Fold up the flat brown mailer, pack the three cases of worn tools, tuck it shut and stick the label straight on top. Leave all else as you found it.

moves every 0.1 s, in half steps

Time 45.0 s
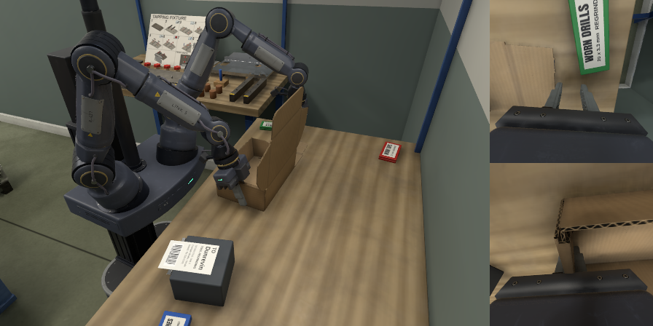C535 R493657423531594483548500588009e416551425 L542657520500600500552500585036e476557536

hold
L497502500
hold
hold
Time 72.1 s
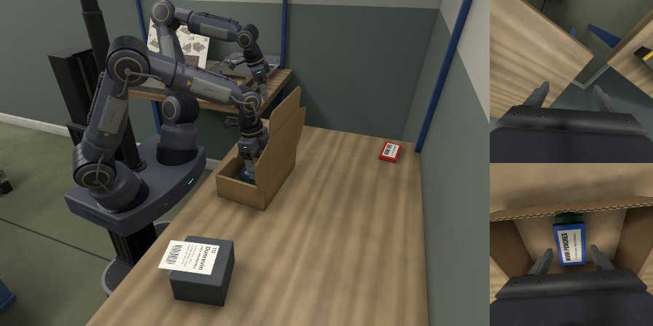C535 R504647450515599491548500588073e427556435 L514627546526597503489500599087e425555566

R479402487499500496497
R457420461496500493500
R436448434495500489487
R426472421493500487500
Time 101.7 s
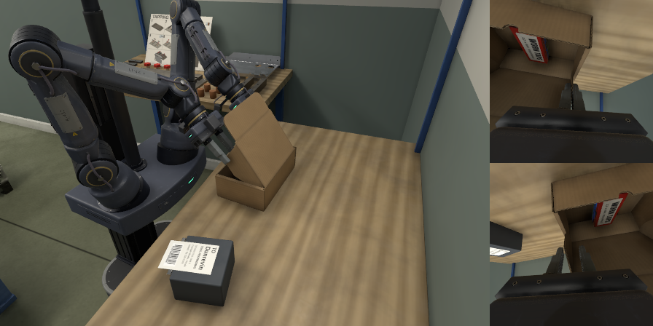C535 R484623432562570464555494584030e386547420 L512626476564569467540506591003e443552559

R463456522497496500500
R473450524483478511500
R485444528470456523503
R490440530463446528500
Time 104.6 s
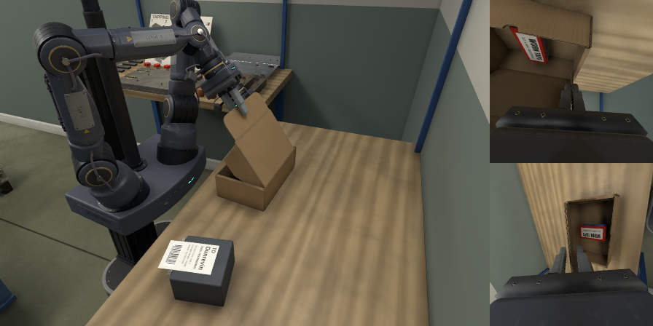C535 R493601451551581472429559538020e397547426 L512626476564569467540506591003e443552559

hold
hold
hold
hold
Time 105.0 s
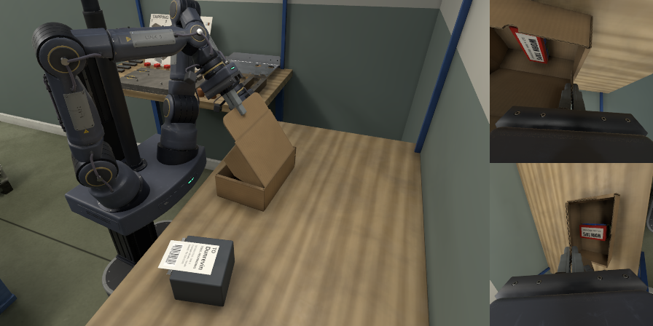C535 R493600451552581472429559539002e397546426 L512626476564569467540506591003e443552559

hold
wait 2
L499500499500500500518
hold
hold
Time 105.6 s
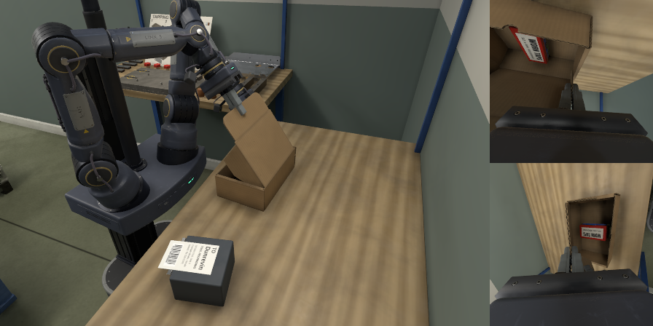C535 R493600451552581472429559538002e397546426 L512626476564569467540506591003e443552559

hold
hold
hold
L497498500
hold
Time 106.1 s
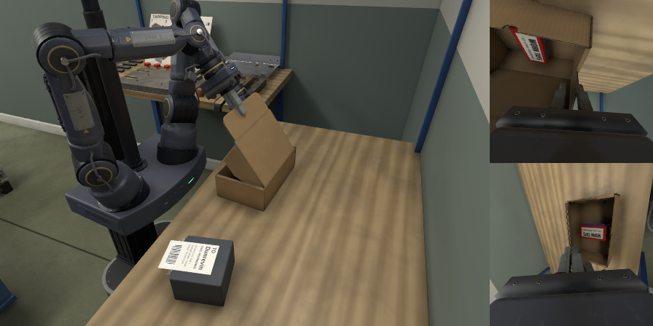C535 R493600451552581472429559539002e396547425 L512626476564569467540506591021e443552559

L490490504500500500510
L476474512
L468464525
L472462541
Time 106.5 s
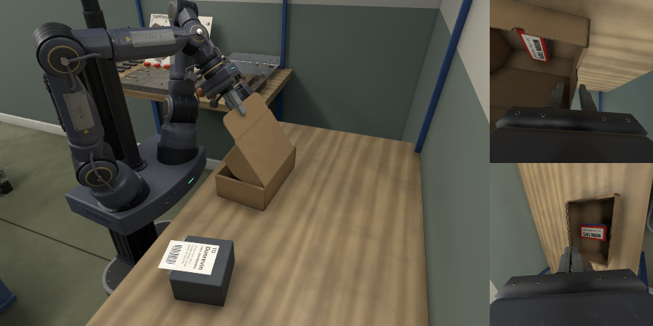C535 R493600451552581472429559539002e397546426 L508621479564569467540507591031e440554565

R497500500497500497500 L489472558
R496502501496500493500 L511486575e461538563
R493506501489500483500 L541488560508506506470e488520531
R490510504481502469500 L572476528520516515500e530486479
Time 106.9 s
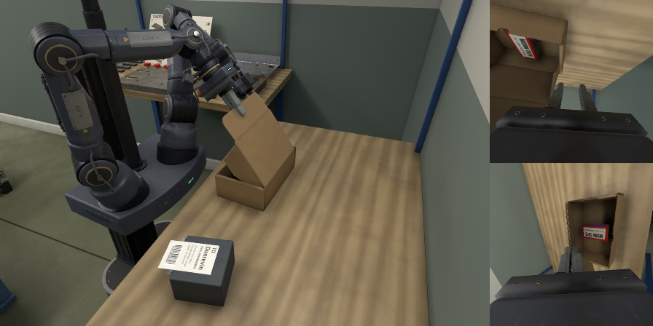C535 R492601451558576469434566536002e394546425 L511617493562571467542505591031e433561576

R489514503474502456500 L584470492526516527500
R489520503467502446500 L579470460528508537500
R490524501466500441500 L558486428526502542500
R490526501463500436500 L544504399525500543500
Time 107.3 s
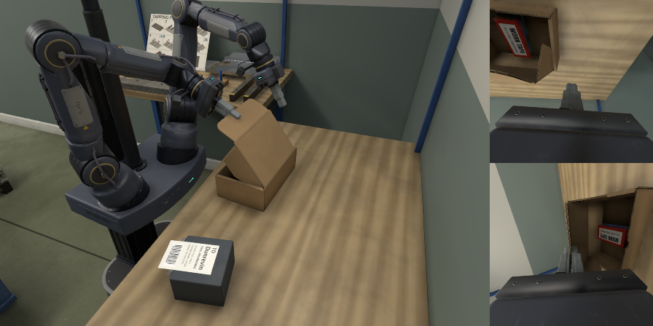C535 R490605453581539456466592519002e393545430 L527612485538590479548501588000e449549551

R496524499463502438500 L522524384523500539500
R497524500466502441500 L499544376519500534500
R500522500470500446500 L475556376516500531500
R501518499474500453500 L455562387515500527500
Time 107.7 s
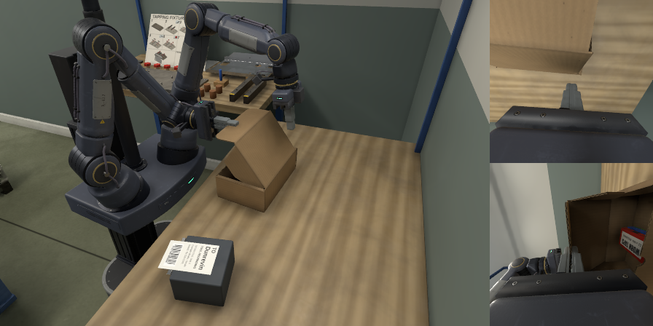C535 R489610453588494452505600498002e410549452 L530619462514599492548500588000e465551515

R501514499478500460500 L448562403512500521500
R500510500484500471500e554548573 L453552431505500511500
R500506500490500481500e529534553 L464534457501500504500
R499502501496500493500 L482512484
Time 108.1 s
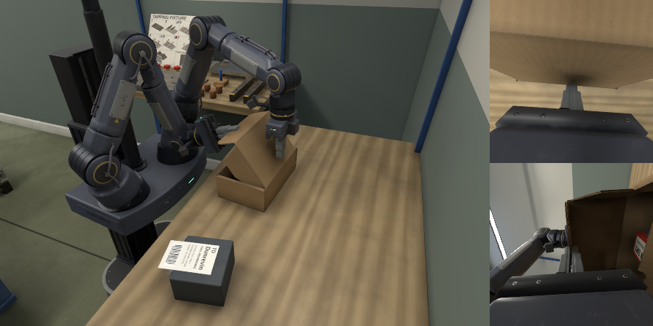C535 R490613453582464456532593483002e422559469 L519632443500600500548500588000e468557500

hold
L499500501
hold
R499498501499500499540
R499498501499500499540
R499498501499500499540
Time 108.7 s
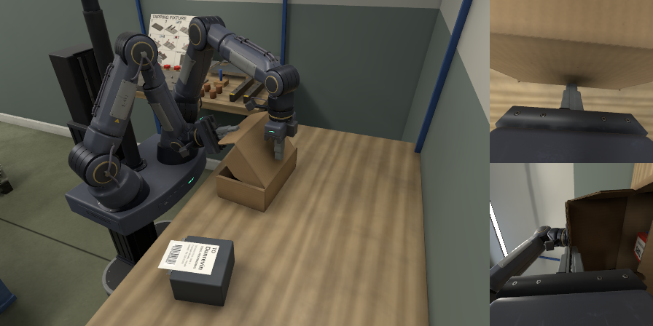C535 R490613453582463456532593482002e423560469 L519632442500600499548500588000e468557500

R497498500500500497540
R499500499500500500535
R499500499500500500500
hold
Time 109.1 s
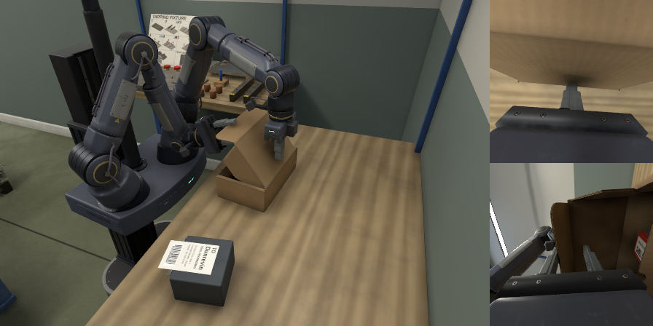C535 R490613453582463456533593482050e423560470 L519632442500600499548500588000e468557500

hold
R499510499504500507500
R501532499514500523500 L497500500
R503544497521502536500 L496500501
